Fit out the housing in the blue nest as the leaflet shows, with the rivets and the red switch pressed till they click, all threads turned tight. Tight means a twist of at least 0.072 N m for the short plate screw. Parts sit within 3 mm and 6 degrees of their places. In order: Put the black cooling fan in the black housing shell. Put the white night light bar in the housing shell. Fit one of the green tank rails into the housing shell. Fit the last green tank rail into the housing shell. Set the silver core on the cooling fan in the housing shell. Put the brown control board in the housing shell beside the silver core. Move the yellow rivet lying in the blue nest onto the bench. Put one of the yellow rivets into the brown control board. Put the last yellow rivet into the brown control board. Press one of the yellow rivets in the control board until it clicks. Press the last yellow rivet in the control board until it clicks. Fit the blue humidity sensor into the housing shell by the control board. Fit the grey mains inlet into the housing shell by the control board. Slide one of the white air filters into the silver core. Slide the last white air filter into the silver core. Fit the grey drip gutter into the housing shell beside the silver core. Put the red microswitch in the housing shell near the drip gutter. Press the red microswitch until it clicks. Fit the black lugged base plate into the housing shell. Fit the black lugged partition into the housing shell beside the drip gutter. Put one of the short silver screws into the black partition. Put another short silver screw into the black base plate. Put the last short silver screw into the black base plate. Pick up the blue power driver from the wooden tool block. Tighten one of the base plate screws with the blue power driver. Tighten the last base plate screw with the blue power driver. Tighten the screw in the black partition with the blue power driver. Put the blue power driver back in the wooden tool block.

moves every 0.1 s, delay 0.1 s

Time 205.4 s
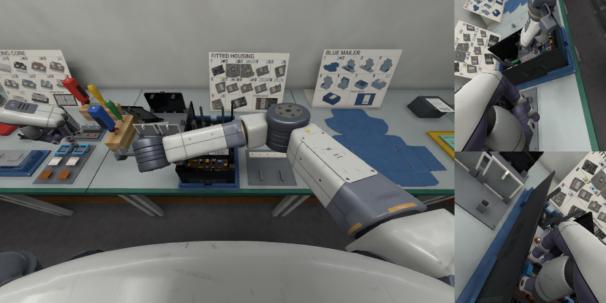C554 R457623328508600504502496600005t515531624i516557625m507545563r490543556l478542550e535571317 L392586317500600500406501465000t521456580i517452625m506457574r490460566l478462560e358544232 E500554

R499502500500500500500
R499501499
hold
R500501500
hold
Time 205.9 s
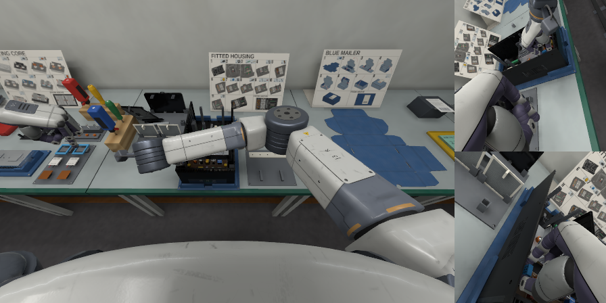C554 R457623327509600504502496600005t515532624i516557626m507545563r490543556l478542550e534572316 L392587317500600500406501465000t521456580i517452625m506457574r490460566l478462560e358544232 E500554

hold
hold
hold
R500501500
hold
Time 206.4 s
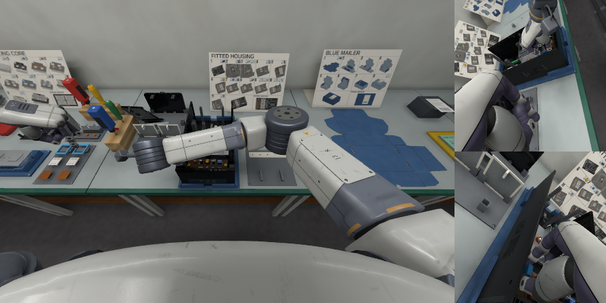C554 R457624327508600504502496600005t515532624i516557626m507545563r490543556l478542550e534572316 L392587317500600500406501465000t521456580i517452625m506457574r490460566l478462560e358544232 E500554

hold
R500502500t502512497
hold
hold
Rt502509498i501492498
